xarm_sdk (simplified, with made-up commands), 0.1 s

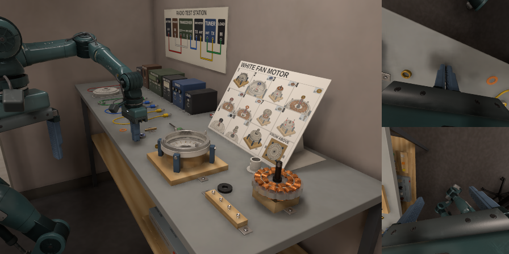R 360 -327 197, 0 0 -100, -70 -72 0, 110. L 495 195 18, -1 1 -100, -53 85 1, 4. Base. Camera 606 -792 436, 9 93 -36, 100 -9 0
right.set_servo_cartesian([359.8, -326.8, 197.0, -179.8, -0.2, -44.3])
right.set_gripper_position(850)
left.set_servo_cartesian([495.1, 195.4, 17.9, 179.3, 0.0, -147.8])
left.set_gripper_position(34)
base.move(0.0, 0.0, 0.0)

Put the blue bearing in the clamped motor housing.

left.set_servo_cartesian([495.1, 195.5, 17.9, 179.3, 0.0, -147.8])
left.set_gripper_position(39)
